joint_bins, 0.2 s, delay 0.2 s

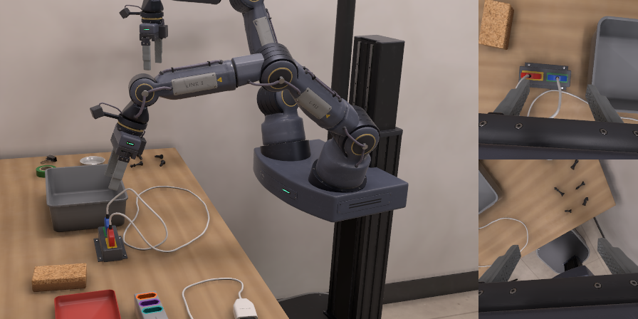R joints -9 13 -11 72 -18 95 33, 445 -318 348, 0 0 -100, -59 -81 0, 110. L joints -9 55 4 49 -25 60 6, 712 136 169, 35 -6 -93, -17 -99 0, 80. Torso joints 478. Camera 1097 1518 710, -44 -84 -33, -89 45 3

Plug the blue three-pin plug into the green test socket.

128 128 128 128 128 128 128 255 127 126 128 127 128 130 128 185 128
